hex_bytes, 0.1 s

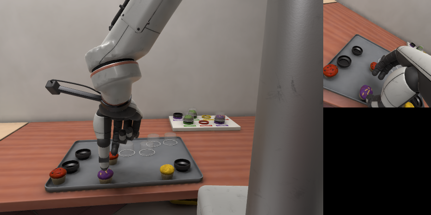R -144 260 554, -13 99 7, -3 -8 100, 53, tips 21 29 176, 34 104 178, 9 104 178, -14 57 94, -30 55 84. Base. Camera 1143, 0 22 97, 100 0 0

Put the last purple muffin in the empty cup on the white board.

8097E681C8008008009B8800800800800800800800800800800800800800800800800800800
